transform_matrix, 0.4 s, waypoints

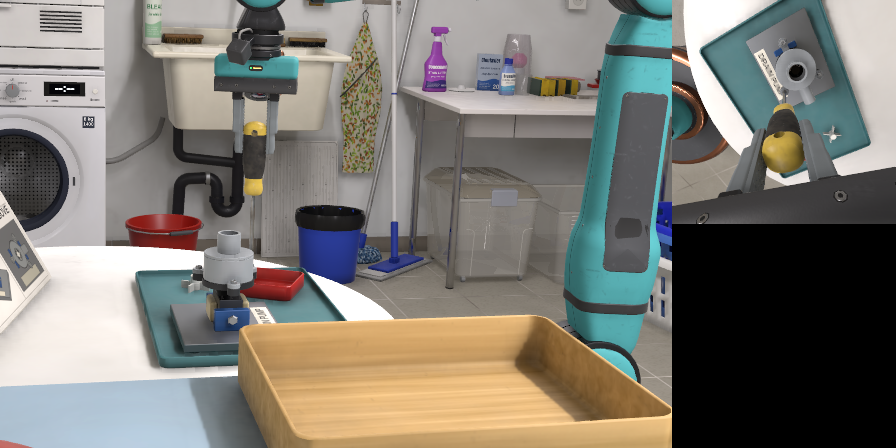R 560 -70 978, 0 0 -100, 96 -26 0, 31. Camera 874 1430 1217, -27 -94 -22, -96 27 5
matrix: 0.262 0.965 -0.003 0.560 0.965 -0.262 -0.004 -0.070 -0.004 -0.002 -1.000 0.978; gripper: 0.031

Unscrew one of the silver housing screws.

matrix: -0.690 0.724 -0.008 0.559 0.724 0.690 0.003 -0.072 0.007 -0.004 -1.000 0.974; gripper: 0.023
